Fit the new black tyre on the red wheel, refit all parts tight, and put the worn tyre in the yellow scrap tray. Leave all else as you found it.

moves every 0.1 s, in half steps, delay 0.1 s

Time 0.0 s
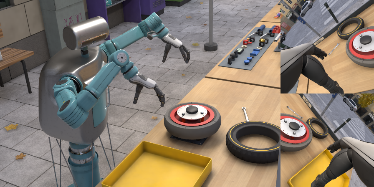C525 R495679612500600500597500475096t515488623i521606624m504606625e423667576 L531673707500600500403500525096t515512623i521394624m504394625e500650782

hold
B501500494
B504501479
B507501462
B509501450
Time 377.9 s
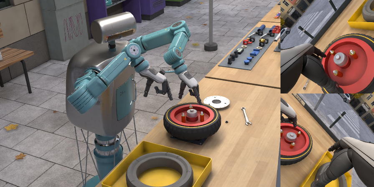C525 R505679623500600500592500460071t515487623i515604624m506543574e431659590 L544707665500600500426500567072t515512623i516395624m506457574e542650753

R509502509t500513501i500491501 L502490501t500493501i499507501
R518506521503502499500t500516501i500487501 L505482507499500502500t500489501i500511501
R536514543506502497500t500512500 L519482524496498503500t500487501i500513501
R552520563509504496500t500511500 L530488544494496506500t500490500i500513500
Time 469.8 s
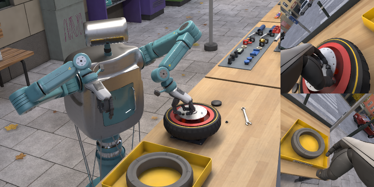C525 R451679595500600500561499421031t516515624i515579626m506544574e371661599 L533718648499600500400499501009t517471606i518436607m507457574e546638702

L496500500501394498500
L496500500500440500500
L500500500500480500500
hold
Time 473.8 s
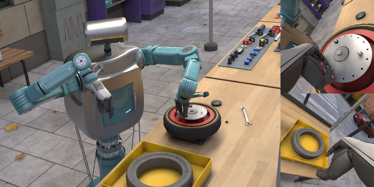C525 R451679595500600500562499421031t516515624i515579626m506544574e371661599 L532718647500600501530501405002t518466606i519443608m507455563e547663690

L504502502498496499500t499498499i500503498
L502502501498488499500t500499500i500501500
L503502499498448499500t500501500i500499500e518500521
L504502497498404499500t501502500i500498500
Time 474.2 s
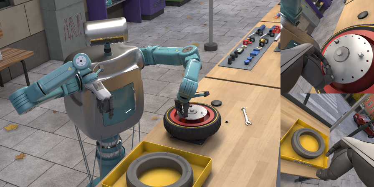C525 R451679595500600500562499421031t516515624i515579626m506544574e371661599 L532718647500600500545500411003t518467607i518443608m507455563e548663691

L504502497498382499500t501503500i500498500e550504562
L504502497499378502500t501503500i500497500e555496578
L502500496499378502500t500504500i499496501
L502500496499378502500t500504500i499496501e549484602
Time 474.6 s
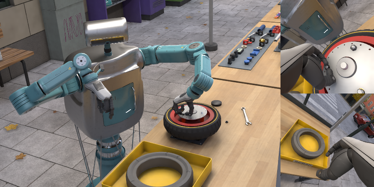C525 R451679595500600500562499421031t516515624i515579626m506544574e371661599 L533718647501600500597499476008t518471606i518439607m507455563e559663706

L504500497499378502500t500502500i499497501
L504502500499378502500t500499500i499497501e529472605
L504502502497384501500t500498500
L502502505499392502500t503498500i500499500e499446572
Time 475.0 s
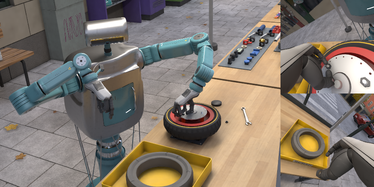C525 R451679594500600500561500421031t516515624i515579626m506544574e371661599 L533718645501600500581499559008t514469605i518436608m507455563e565656726

L501504510499410502500t505502501i500501500
L502504508498434504500t504502501
L502502501499446502500i500501500e470432504
L501502498500450500500t499500500i500501500
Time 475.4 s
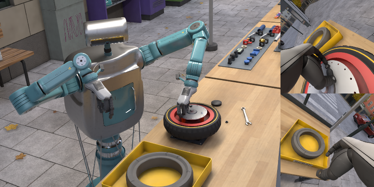C525 R451679595500600500562499421031t516515624i515579626m506544574e371661599 L534718647500600500538500592009t519470606i518438607m507455563e561643733

L502500501501450498500e445416479
L501502503500452500500e457442483
L501502503500454500500e478472490
L501502503500454500500e502502496
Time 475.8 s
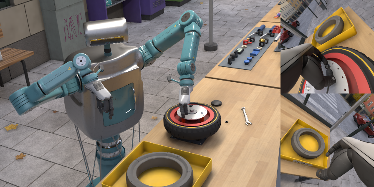C525 R451679595500600500562499421031t516515624i515579626m506544574e371661599 L534718647500600500505500600008t518470606i518438607m507455563e553631730

L500502500500452500500e517522498
L503500499500452500500i500500501e521532495
L503502499500436500500e524544481
L502502501500408500500i500499501e519550453
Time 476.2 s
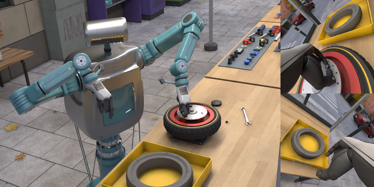C525 R451679595500600500562499421031t516515624i515579626m506544574e371661599 L534718647500600500467500594008t518470606i518439607m507455563e557637728

L501500503500388500500
L499502502500380500500
L497502501503380499500e443484396
L496502503503380499500
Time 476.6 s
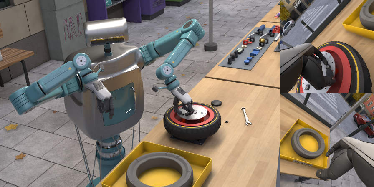C525 R451679595500600500561499421031t516515624i515579626m506544574e371661599 L534718648499600500408500538008t518470606i518438607m507455563e551638710

L496502503500378500500
L496502503500378500500e454518426
L497502501502406501500
L497502501502454501500i499499501
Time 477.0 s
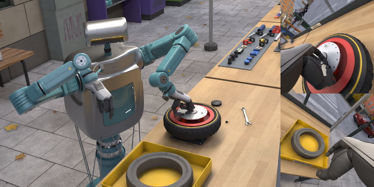C525 R451679595500600500562500421031t516515624i515579626m506544574e371661599 L533718648500600499409500458008t518470606i518438608m507455563e541641695

hold
L499502502
hold
Lt500495500i501505500m499501511
L500502500500504500500
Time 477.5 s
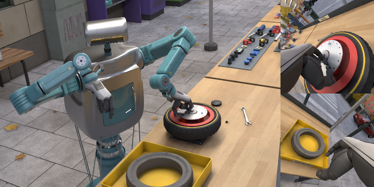C525 R451679595500600500562499421031t516515624i515579626m506544574e371661599 L533718648500600500411500454008t518470606i518438608m507455563e541641694

L500502500500514500500t500498500i501505500
L500502500500524500500t500501500i500501500
L503502499501548503500t500499499i500502499
L504502497501584503500t500496498i500504498m500500497e528482548
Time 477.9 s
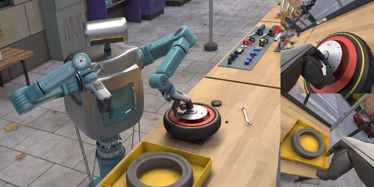C525 R451679595500600500562499421031t516515624i515579626m506544574e371661599 L533718648501600500406501465004t518468607i519441608m506456574e542640697

L504502497499610502500
L503502499500618500500t501496498m500500497
L503502499500618500500t500496499i501504499m500500497e558506594
L501502498499616502500m500500497
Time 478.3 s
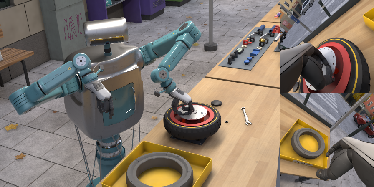C525 R451679595500600500562499421031t516515624i515579626m506544574e371661599 L534718648500600500409500542002t519467606i518443607m506456570e553639713

L501502498499614502500m500500497e551528601
L501502498500608500500
L498502499500600500500m500500497
L498502499501586503500e516518545
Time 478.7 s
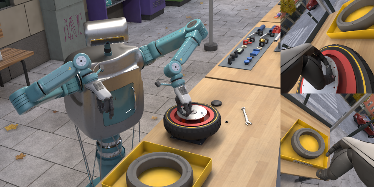C525 R451679595500600500562499421031t516515624i515579626m506544574e371661599 L534718647501600500468500595002t518466606i519442608m506456567e562645731

L500502500501576503500m500500497
L498502499500572500500e520542518
L499502497500572500500m500499498e529576509
Re501502498 L500502500499574502500e529592498
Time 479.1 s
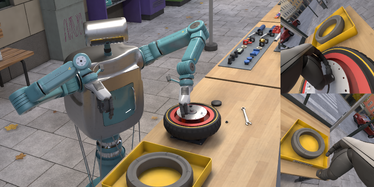C525 R451679595500600500562499421031t516515624i515579626m506544574e371661599 L534718647501600500524500597002t518466606i519442608m506456564e565653735

L498502499501576503500e520592484
L498502499502588501500e510578462
L499502502502602501500
L497504501502612501500
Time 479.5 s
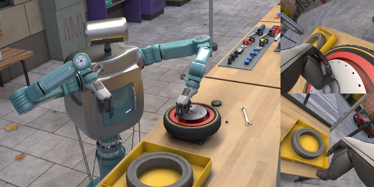C525 R451679595500600500562499421031t516515624i515579626m506544574e371661599 L533718646501600500575500566002t518466606i519442608m506455563e568669727

L497504501500616500500
L496502503500618500500e465510398
L498502504501618498500e455496395
L498502504503618499500e447488402
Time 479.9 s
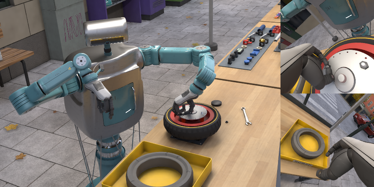C525 R451679595500600500562499421031t516515624i515579626m506544574e371661599 L533718646500600499599500487002t518466606i519442608m506455563e561672707

L498502504501616498500e445484413
L498502504501616498500e444464428
L500502504501616498500e445446442
L501502503501584498500
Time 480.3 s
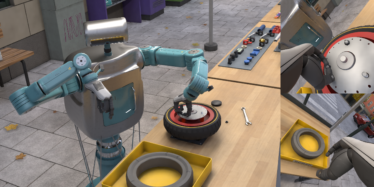C525 R451679595500600500562499421031t516515624i515579626m506544574e371661599 L532718647499600499555500417002t518466606i519443608m506455563e549665692

L502502501501538498500
L502502501
hold
Lt500497498
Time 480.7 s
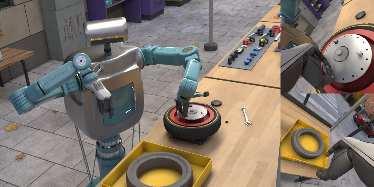C525 R451679595500600500562499421031t516515624i515579626m506544574e371661599 L532718647499600500530500405003t518467606i519443608m506455563e547664690

Lt500499499i500502499
Lt500501500i500499500
hold
Lt500502500i500498500
Lt500503500i500497500
Lt500505501i500495500
Li499493501m500501505
Lt499504500i498493501m500502507
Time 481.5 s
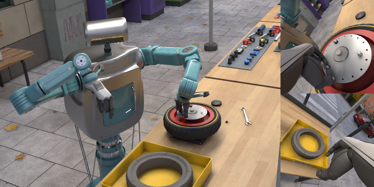C525 R451679595500600500562499421031t516515624i515579626m506544574e371661599 L532718647500600500530500405009t518471606i519439607m506455563e547664690

Lm500502507
Lm500500506
Lt500499500m500499505
Lt500497499i500502499m500499502
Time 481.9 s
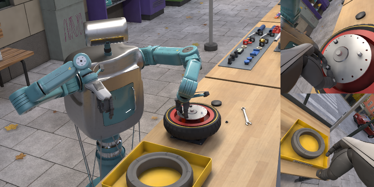C525 R451679595500600500562499421031t516515624i515579626m506544574e371661599 L532718647500600500531500405013t517474606i517434607m506457572e547664690

Lt500495499i500504499m500500498
Lt500496499i501504499m500500497
Li500504499m500500497
L500492500t500501501i500498501m500500499
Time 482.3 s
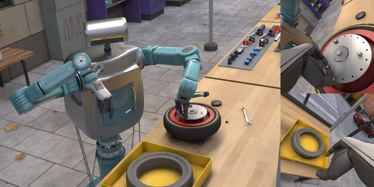C525 R451679595500600500562499421031t516515624i515579626m506544574e371661599 L532718647500600500531500405007t517469605i518437606m506457571e547664690

L500484500m500500502e497486501
L500476500500488500500m500501503e500482504
L500474500500472500500m500500504
L501472498500458500500
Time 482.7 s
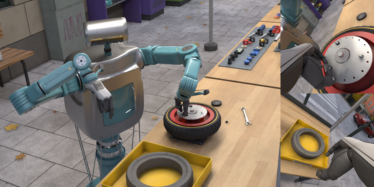C525 R451679595500600500562499421031t516515624i515579626m506544574e371661599 L532714647500600500540500408009t517470606i518435607m506458573e548661691

L501470498500448500500
L501474498500454500500
L500482500500468500500e508486514
L500490500500484500500e504490509
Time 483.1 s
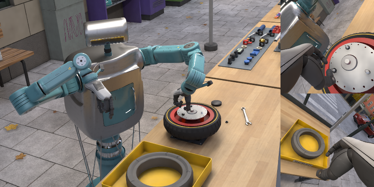C525 R451679595500600500562499421031t516515624i515579626m506544574e371661599 L532709647500600500565500424009t517470606i518435608m506457574e550659695

hold
hold
L499492506t500502500i499499500
L495478513
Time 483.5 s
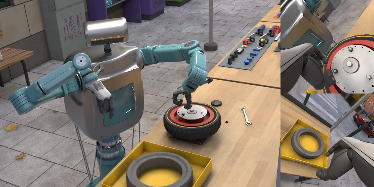C525 R451679595500600500562499421031t516515624i515579626m506544574e371661599 L532708647500600500568500427009t517470606i518435608m506457574e551658696

L489460524
L488448530
L490454526e506472522
L492470518e503478515
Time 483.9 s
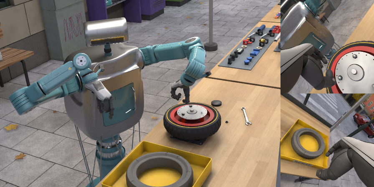C525 R451679595500600500562499421031t516515624i515579626m506544574e371661599 L530699652500600500568499426012t517472606i517434608m506457574e553653700

L495486509
hold
hold
hold
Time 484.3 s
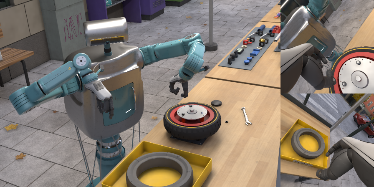C525 R451679595500600500562500421031t516515624i515579626m506544574e371661599 L529696654500600500568500426012t517472606i517434608m506457574e553652701

B501500501
B510499510
B524497525
B537495539
B541495543
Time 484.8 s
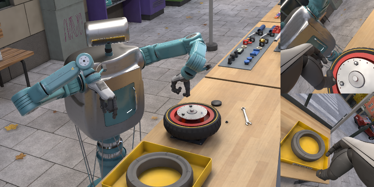C525 R461679590501600499565499424031t516515624i515579626m506544574e384661587 L536696653501600500571499430012t517472606i517434608m506457574e559652702

B536495536
L498498504 B521497521
hold
hold
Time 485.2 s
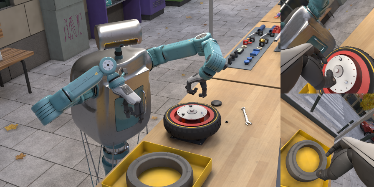C525 R481679581500600500572500431031t516515624i515579626m506544574e400661575 L550697651500600500578500437012t517472606i517434608m506457574e566652702

hold
hold
hold
hold
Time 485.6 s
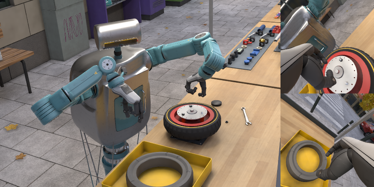C525 R480679582500600500572500430031t516515624i515579626m506544574e399661575 L549697652500600500577500437012t517472606i517434608m506457574e565652702

hold
L507504504500490500500
L518510508500478500500
L536520518500460500500
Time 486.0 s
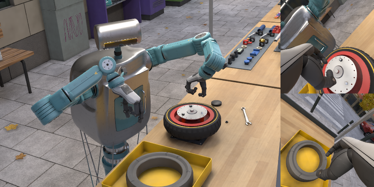C525 R479679582500600500572499430031t516515624i515579626m506544574e399661575 L550697652500600500580500440012t517472606i517434608m506457574e567653704

L550526525500442500500e529514564
L559532530500430500500e529514580
L562534532500426500500e526516581
L563534530500424500500e521520587
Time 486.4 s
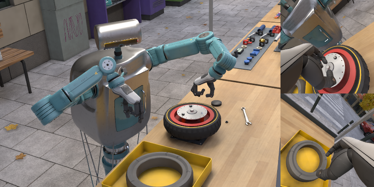C525 R480679582500600500572499431031t516515624i515579626m506544574e399661575 L561703658500600500598500480012t517472606i517434608m506457574e573656720

L564534533500424500500e515516584
L564534533500424500500
L564534533498426499500
L563536530498426499500
